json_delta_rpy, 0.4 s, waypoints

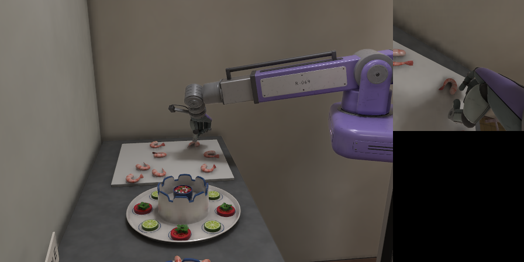R 627 -65 50, -1 1 -100, 9 -100 -1, 8, tips 17 28 104, 18 67 105, 6 36 87, -8 32 78, -18 33 70. Base. Camera 244 1231 532, 27 -91 -31, -96 -28 -1

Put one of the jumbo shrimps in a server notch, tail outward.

{"arm": {"position": {"x": 24.5, "y": -48.6, "z": -10.0}, "rotation": {"roll": -0.5, "pitch": -0.2, "yaw": -1.9}, "grip": 0.10, "thumb": {"thumb_x": 0.0, "thumb_y": -0.3, "thumb_z": 0.2}, "index": {"index_x": -0.6, "index_y": 0.4, "index_z": 0.2}, "middle": {"middle_x": -0.1, "middle_y": 0.3, "middle_z": 0.7}, "ring": {"ring_x": 0.0, "ring_y": 0.2, "ring_z": -0.1}, "little": {"little_x": 0.2, "little_y": 0.3, "little_z": 0.3}}}
